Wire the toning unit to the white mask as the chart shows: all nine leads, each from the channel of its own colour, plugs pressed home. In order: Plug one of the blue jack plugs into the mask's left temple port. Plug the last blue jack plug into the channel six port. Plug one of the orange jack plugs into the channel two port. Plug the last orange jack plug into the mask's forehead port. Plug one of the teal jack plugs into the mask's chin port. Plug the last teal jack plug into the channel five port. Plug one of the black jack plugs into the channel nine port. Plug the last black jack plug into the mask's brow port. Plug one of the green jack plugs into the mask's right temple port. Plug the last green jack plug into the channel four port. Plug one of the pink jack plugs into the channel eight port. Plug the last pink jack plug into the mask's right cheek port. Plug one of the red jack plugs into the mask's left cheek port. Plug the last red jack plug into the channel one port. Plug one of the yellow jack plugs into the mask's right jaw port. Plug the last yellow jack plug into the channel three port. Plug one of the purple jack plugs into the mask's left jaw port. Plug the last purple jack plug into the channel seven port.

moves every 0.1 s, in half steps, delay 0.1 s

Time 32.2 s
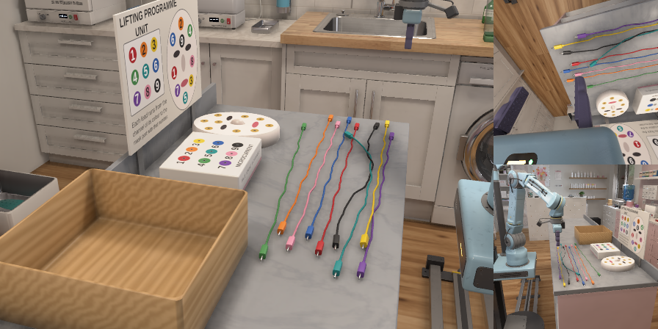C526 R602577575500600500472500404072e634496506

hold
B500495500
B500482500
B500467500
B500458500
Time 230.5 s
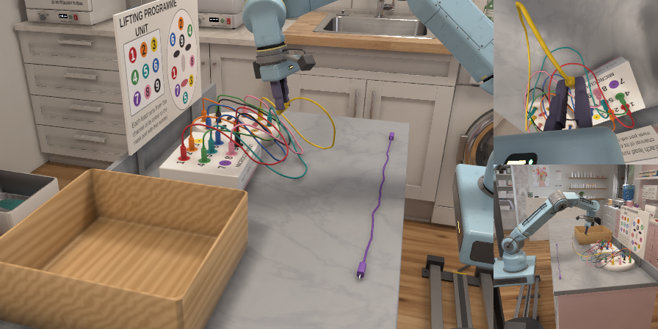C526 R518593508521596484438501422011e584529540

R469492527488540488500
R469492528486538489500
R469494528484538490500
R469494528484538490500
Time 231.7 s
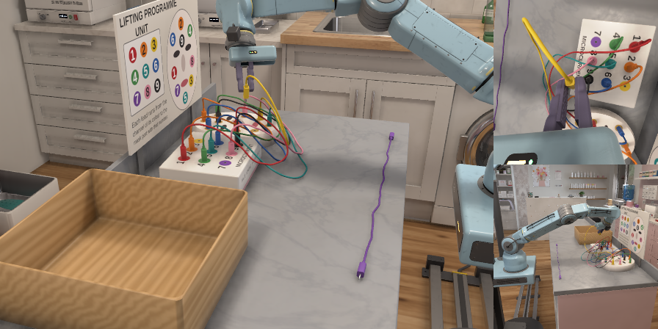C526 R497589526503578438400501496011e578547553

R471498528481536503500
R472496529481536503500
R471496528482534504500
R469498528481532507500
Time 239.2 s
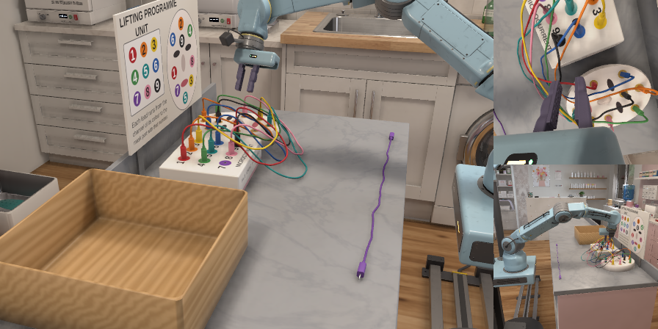C526 R503596550481589459409499541020e594532558

R628498528538496481500e582410466
R628502528539496483500e575420458
R628504528539496483500e573426448
R627506526538496481500e565436441
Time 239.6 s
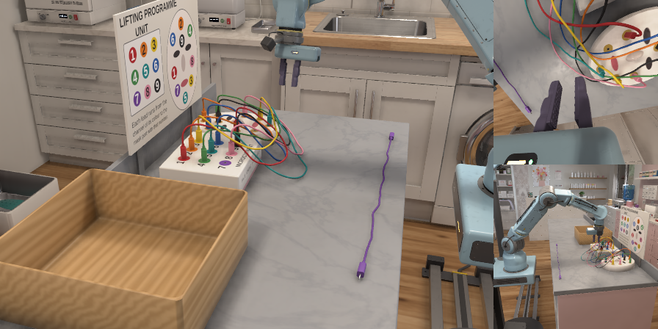C526 R531595556493599486408499538020e611514549

R625510527539496483500e560442437
R627514526539496483500e556450437
R627518526539496483500
R625526527539496483500
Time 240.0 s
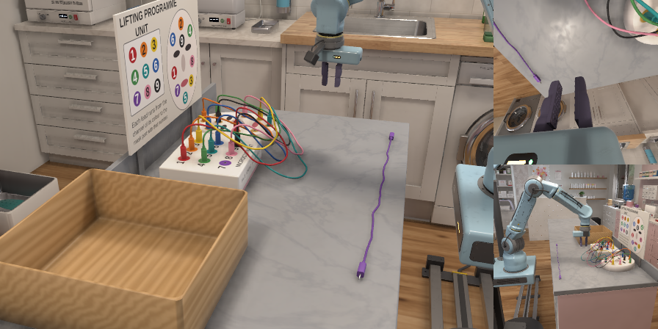C526 R558598563505599514406500535020e624503535

R620534526538496486500
R612546523538496486500
R597556521536498487500
R580566518530498489500
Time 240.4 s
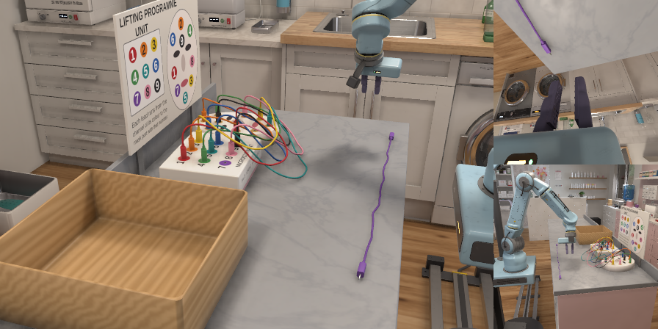C526 R583606568514590541405500533020e627500528

R563576514522498491500e458524536
R545578509515498495500e449532550
R524568504
R513554500
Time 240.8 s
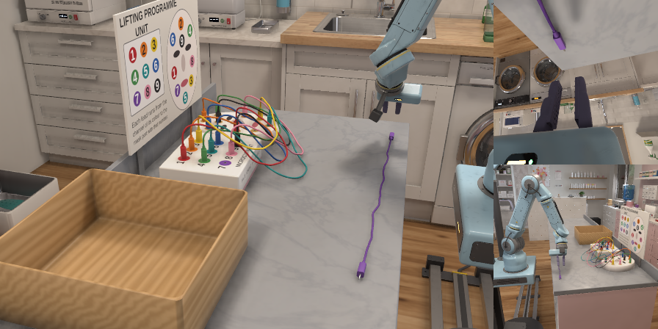C526 R595622571518582554405500531020e617506536

R506534499
R502520499
hold
R500502500
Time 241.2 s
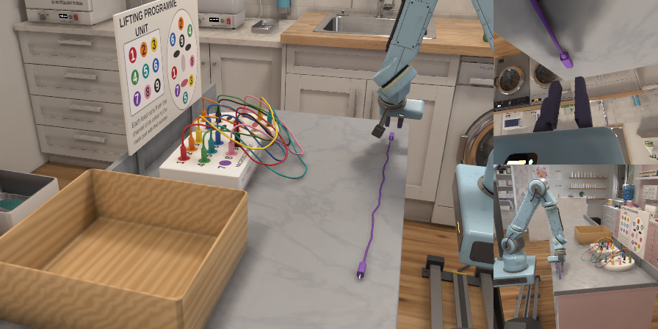C526 R596628571518582554405500531020e613509540

hold
hold
R500510500
R503520501500498500500
R503524501
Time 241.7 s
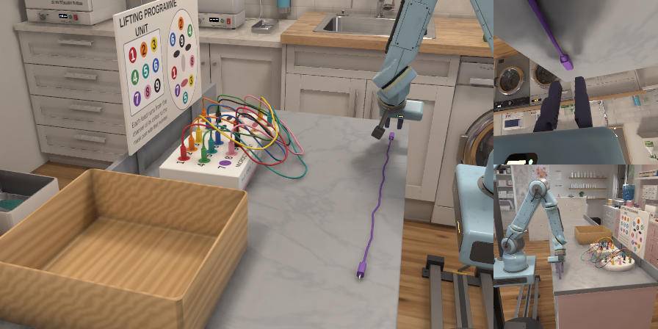C526 R596630571518582554405500531020e612510541

R502524499500498500500
R500522500
R500520500
R500514500
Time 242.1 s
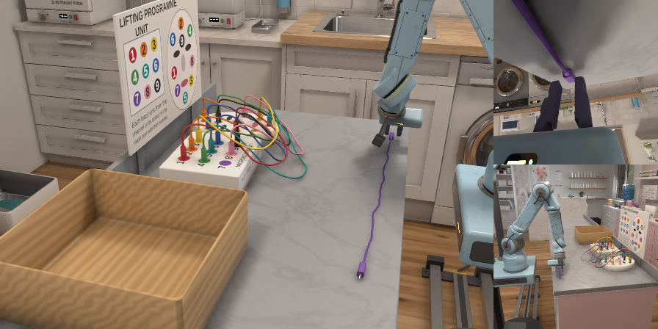C526 R597635571517582554405500530020e608514545

R500508500
R502504499
R504502498500500500480
hold
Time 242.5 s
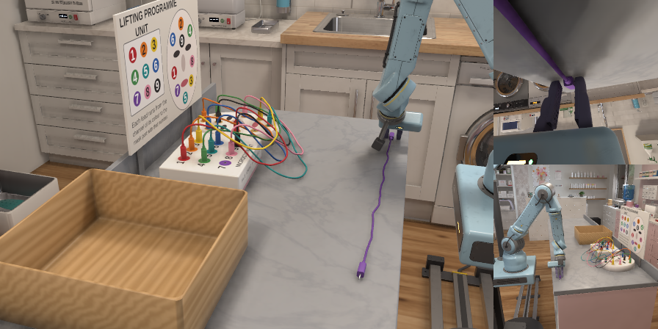C526 R597636571517582554405500530020e607515546

hold
hold
hold
R497496499
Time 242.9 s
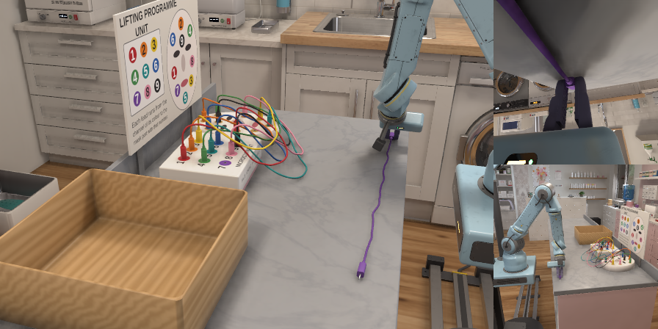C526 R597636571517582554405500530011e607515546

R496490497500498500500
R495482494498492501500
R490476489496482500500
R483470488491468500500
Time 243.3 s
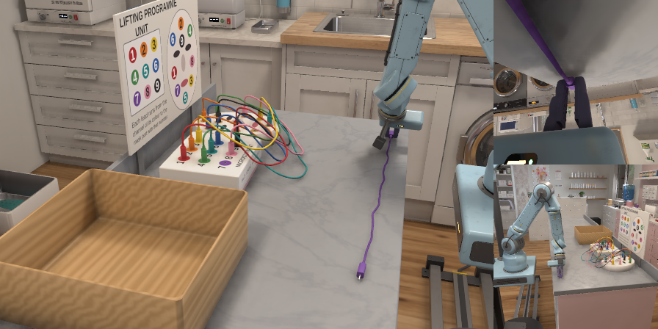C526 R596634570515583554403500526011e610511543

R474466488487456502500
R473464486485452501500
R472466485484450499500
R472468485484450499500
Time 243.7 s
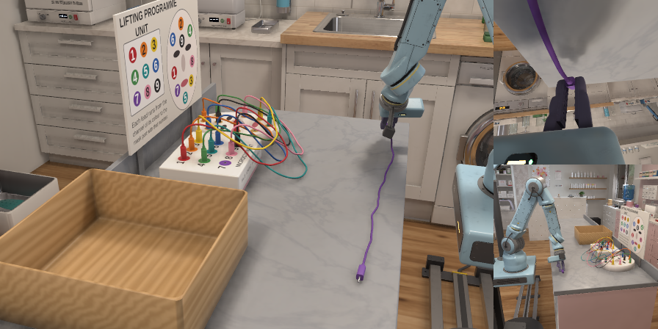C526 R591626567498588548400501494011e621504535

R473470486485452496500
R475476490487460497500
R479480493489468496500
R482484495491472495500
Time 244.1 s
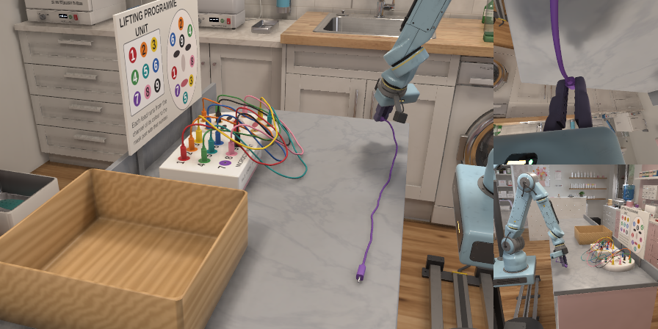C526 R585620564485592535408500461011e627500530

R482484495493472495500
R481484494493472495500
R481484494491472495500
R483486493491472495500
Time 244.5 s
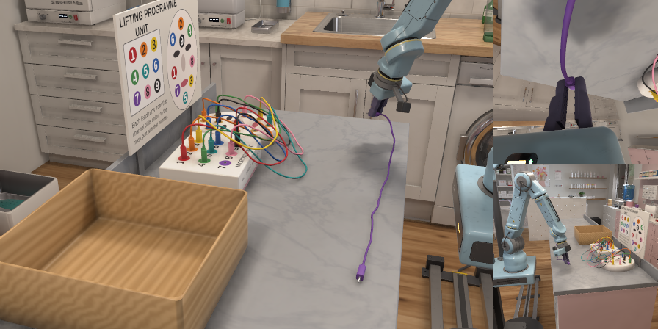C526 R581617563482595527417500444011e631500531

R479484493491468491500
R473480491490462489500e528510544
R469476491490456489500e528514551
R469474491489454487500
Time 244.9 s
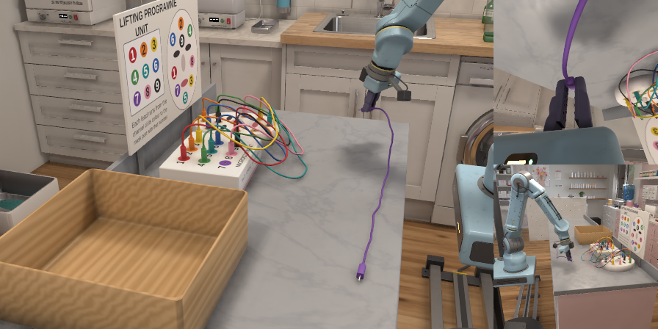C526 R576613561483597516435500424011e637501540

R466476490490454485500
R463476489490454485500
R463478489492454484500
R464478491494454483500
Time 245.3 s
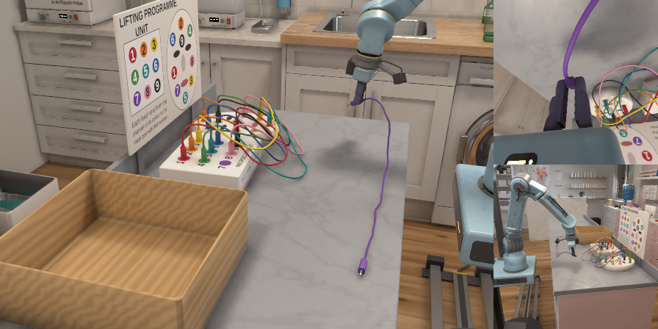C526 R569607559490599504464500407011e636506549

R462480492496456484500
R462480492498456483500
R460480491500456482500
R461480493500458482500
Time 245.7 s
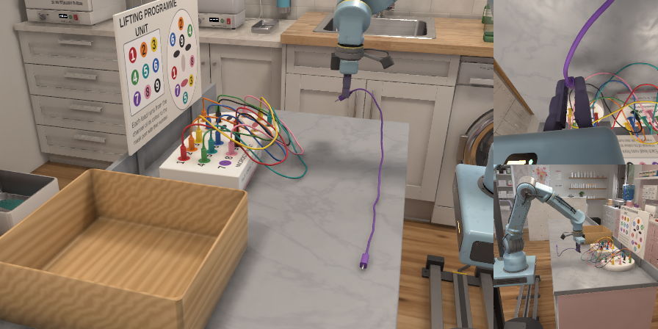C526 R560602557503600500497500400011e628510554

R461482493502458481500e450524511
R460484491505456482500e447524506
R460484491505458482500
R460484491506458481500
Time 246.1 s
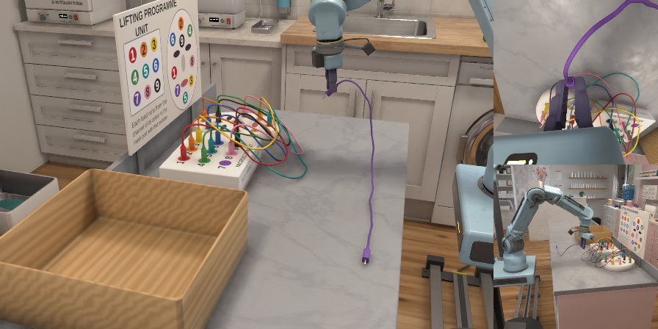C526 R552598556515599505530500404011e617515555

R460486491509458482500
R459488489510460484500
R457488490511460486500
R456490493513460485500
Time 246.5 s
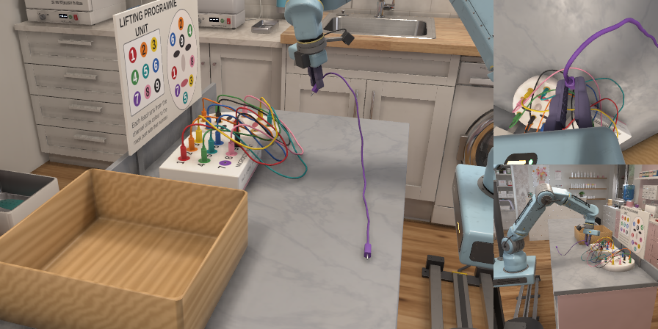C526 R543595553525595517557500418011e605518550

R457490490515460486500
R457492490515460486500
R456494493514460488500
R456496493517462489500e463514474
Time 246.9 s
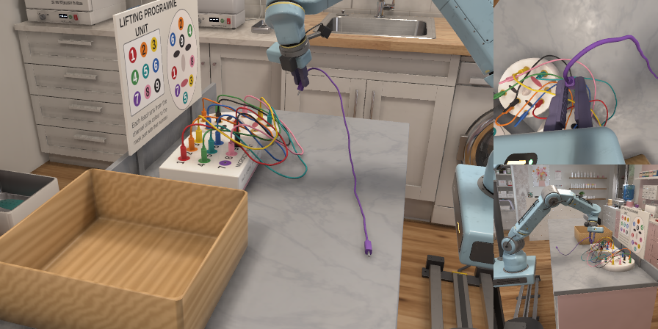C526 R533594552527590535579500439011e595521543

R458494492518462491500
R455496491518462491500
R457498490519462493500
R457498490520464495500
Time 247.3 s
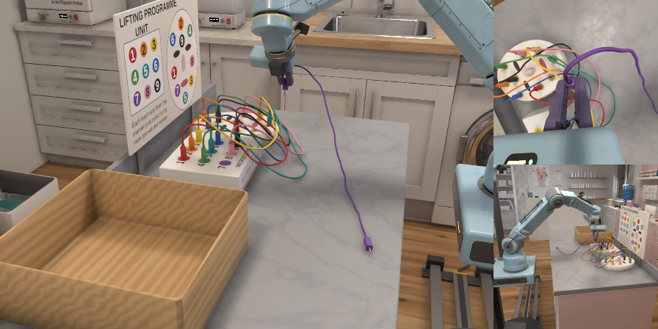C526 R524593550521582553593500464011e588523537

R456496493521464497500
R454500492522462496500
R462506494521464498500
R470514499522464500500e493506495
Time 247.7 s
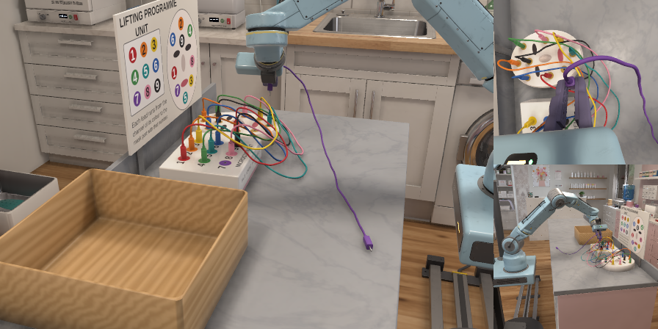C526 R514593548506572569600500492011e584524531

R482518504521466501500
R490520507521468501500
R496516504517474503500
R497510504510482502500
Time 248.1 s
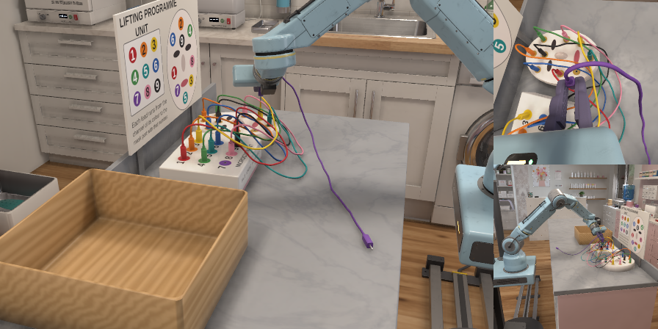C526 R510597549487560579599500517011e584524531

R499504503505490502500
R501502502503496501500
hold
R500500500
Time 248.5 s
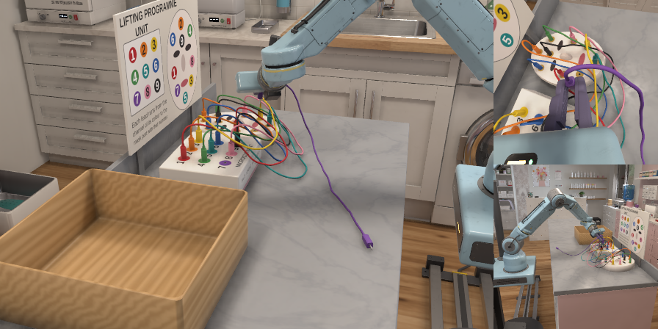C526 R510598549481557580597500523011e585524531

hold
hold
R496500515
R490500529499500498500
R489506537
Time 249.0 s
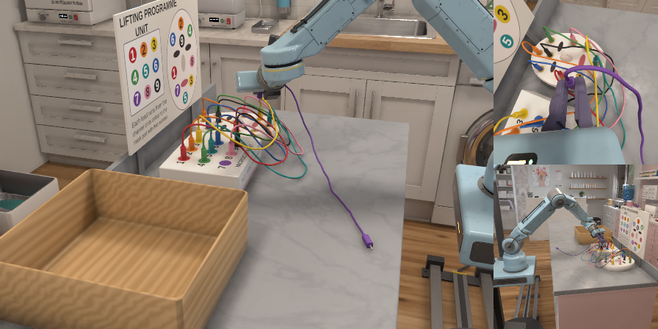C526 R509598552481558580597500523011e585524532

R490512534499500498500
R494526523
R495544513e482526518
R497558504e478532518
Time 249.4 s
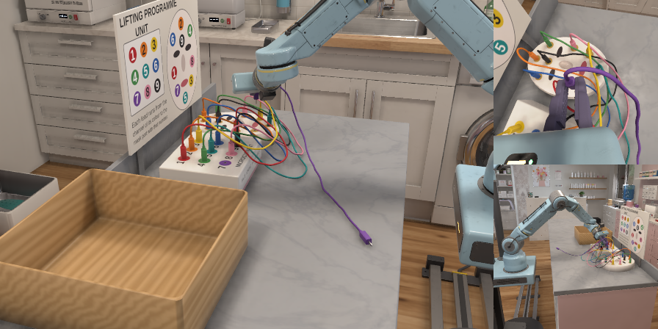C526 R508603557482558579597499523011e583528536

R501568502
R502564499
R502558499
R500540500
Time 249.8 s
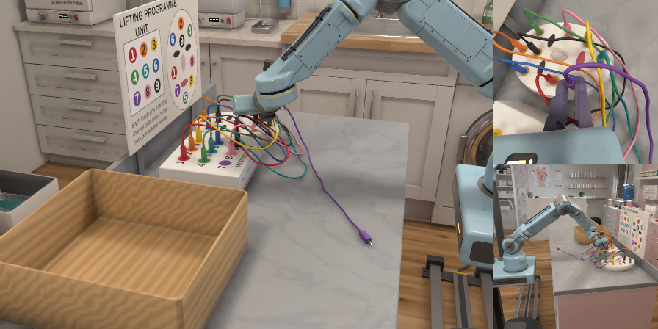C526 R508617558482558579597499523011e577535538

R500526500
R499512503
R497504508
R496502515
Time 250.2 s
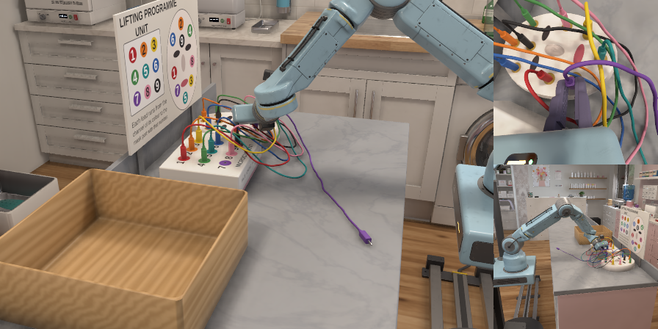C526 R508620558482558579597499523011e576537538

R495502518
R496500520
R497500517e503506514
hold
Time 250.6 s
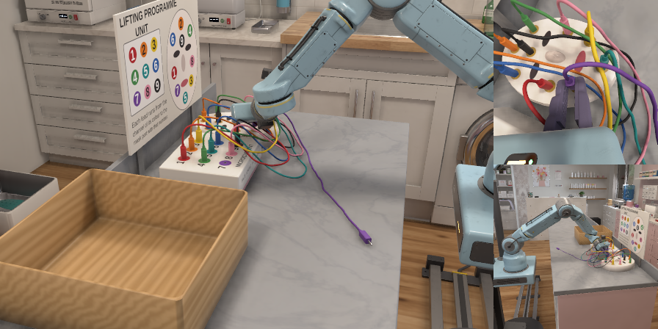C526 R507620562482558579597499523011e576538540

R500500500
R501500497
R501498497
R501498497
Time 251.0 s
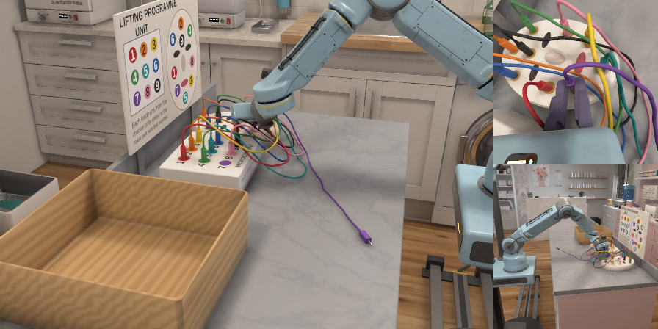C526 R507620562482558579597499523011e576538541

R499502498
R500506500
R500510500
R500512500
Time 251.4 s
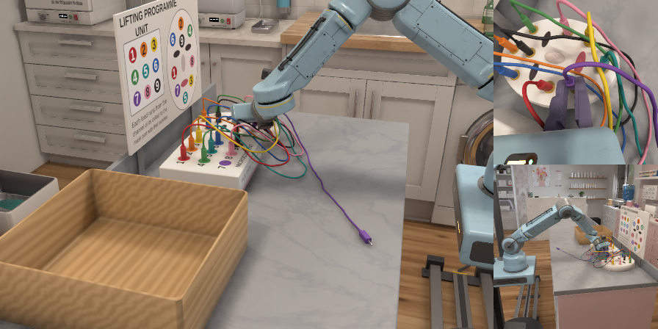C526 R507621562482558579597499523011e576539541

R499512498
R499510498
hold
hold
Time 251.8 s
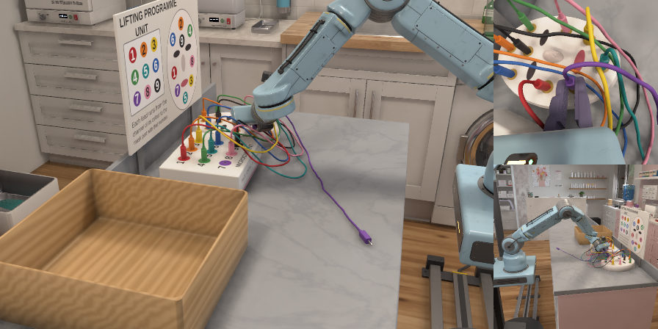C526 R507622562482558580597499523011e575540540

R499510498
R499516498
R499520498
R500524500
R500530500
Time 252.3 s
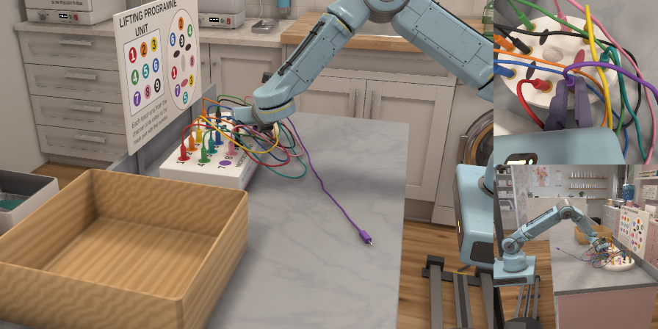C526 R507624562482557580597500523011e575541540

R500528500
R500530500
hold
hold
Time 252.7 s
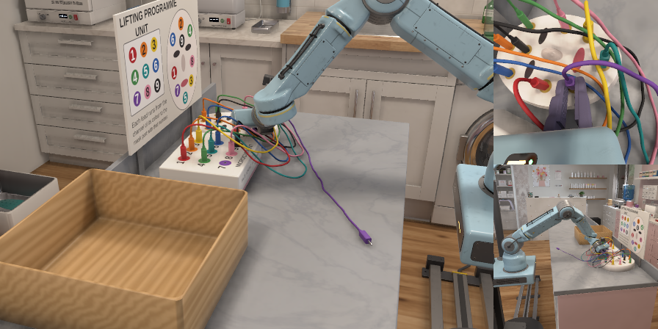C526 R507624562481556581597500523011e574541540

R498528501
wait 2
R500512500
R500498500
R499496498
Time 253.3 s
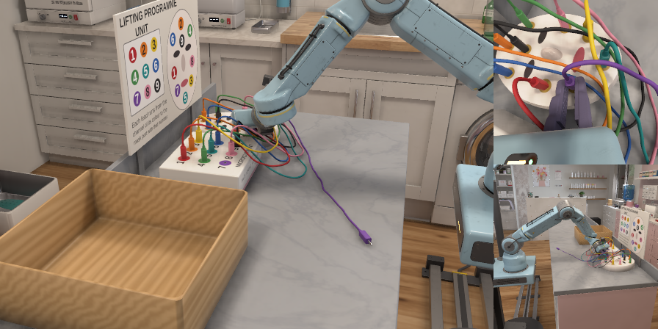C526 R507624562482557580597500523011e575540540

R499494498
hold
R501496497500500500500
hold
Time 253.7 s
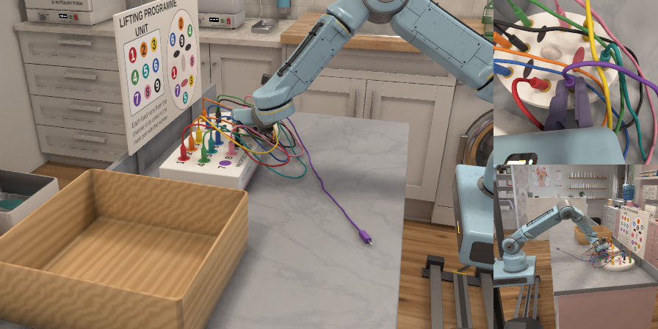C526 R507624562482558579597499523011e575540540

hold
R501498497500500500510
R502500499500500500509
R504500498
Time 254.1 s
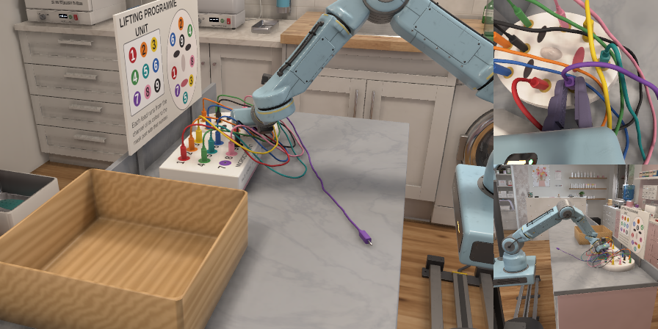C526 R507624561482558579597499523020e575540540

R504502500
R504496496
R505490488
R504486480e506490499
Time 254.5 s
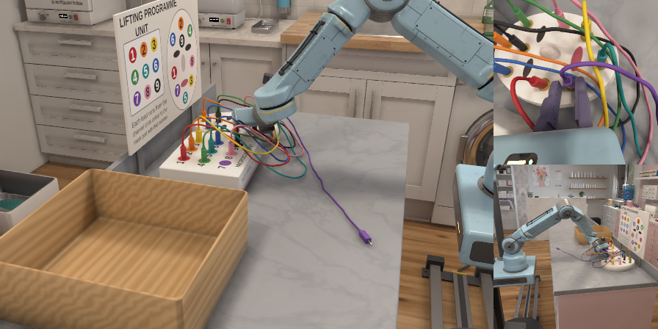C526 R508623560482558579597499523020e576539539

R505478475495500498500e512484501
R510460466482500495500
R513438454470500493500
R520418441462500492500
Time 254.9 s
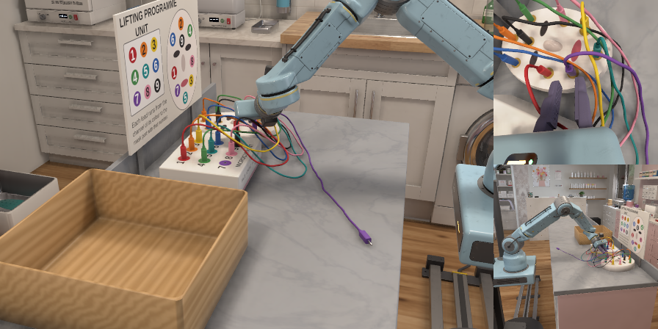C526 R510614553484568571597499523020e581532540

R528412430458500492500e562444507
R541424411457500490500e555454508
R551448396454500489500
R554472388456500488500
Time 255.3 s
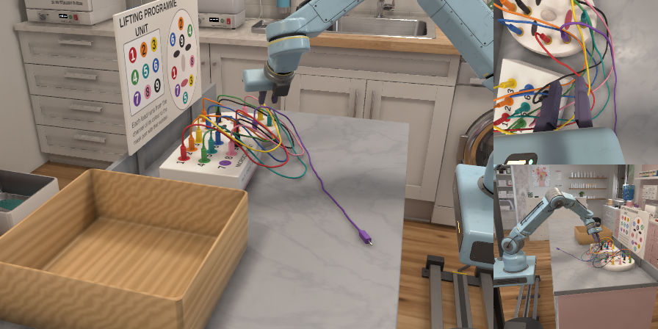C526 R518598534489588547597499524020e593521541

R559482384456500488500
R558492382457502490500e520494517
R559496384455502491500e512504525
R560504381454500489500e503514528
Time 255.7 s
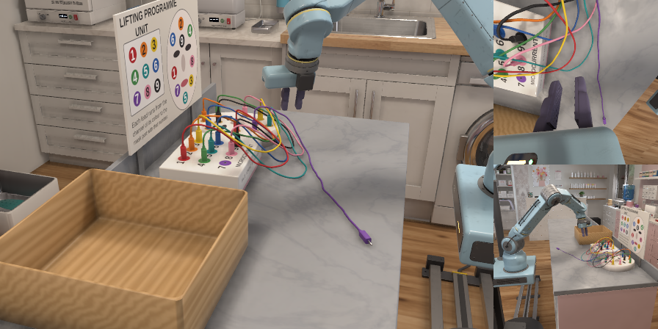C526 R531595509496598517597500524020e598519543

R560508381456500488500e494522528
R560514381456500488500
R557520385454502489500
R556530383454502489500
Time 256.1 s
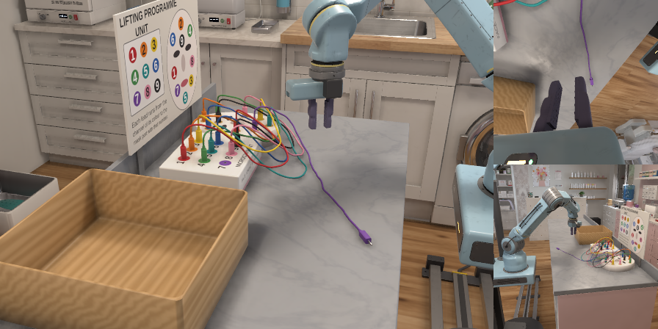C526 R543598484503599485597500524020e595524549

R554542388456500488500
R551558396456500488500
R544572409457500490500e438592528
R534580429464502491500e441592520
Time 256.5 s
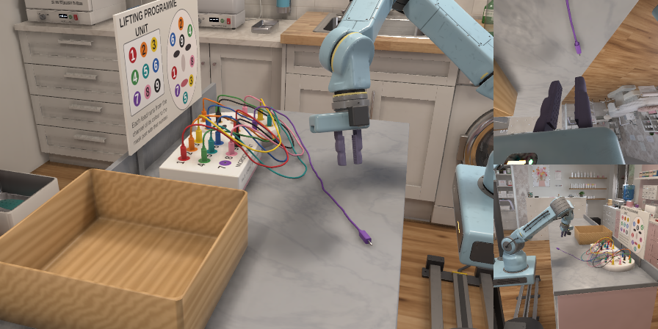C526 R554609461511589455597500524020e584539554

R526582449474502493500e449580510
R516574470485500496500e462558499
R510564484
R504544494
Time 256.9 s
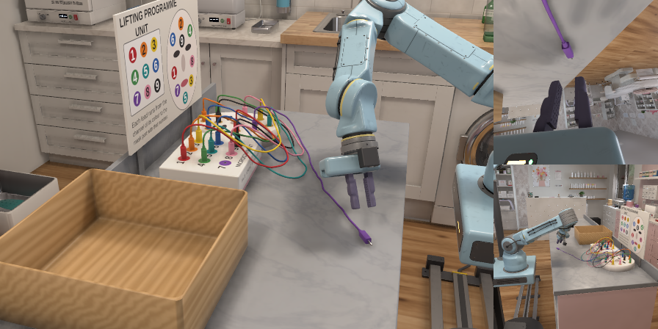C526 R558625454514582444597500524020e576552554

R503526496
hold
R500504500
hold
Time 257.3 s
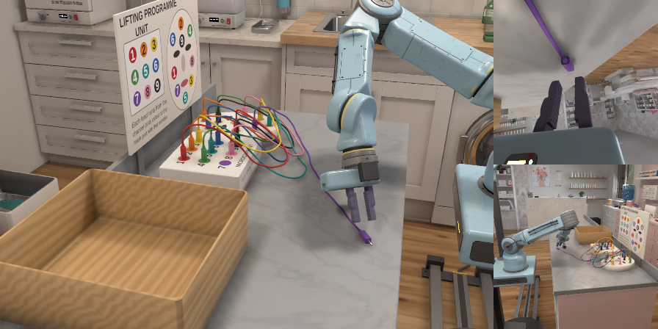C526 R559628453514582444597500524020e574553553

hold
R500508496500498500500
R499518494500496500500
R499524494500496500500
R500522496500496500500
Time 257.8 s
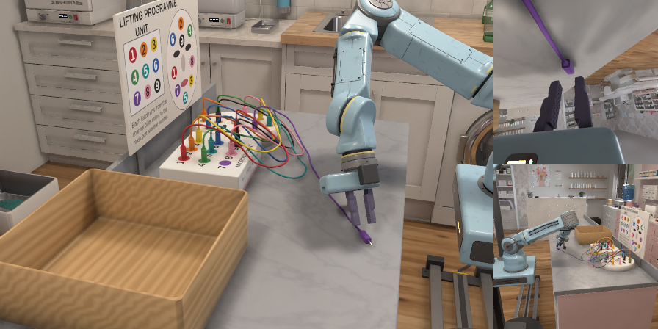C526 R558631452515582444597500525020e572555552

R501520497
R500518500500498500500
R500514500
R499508498
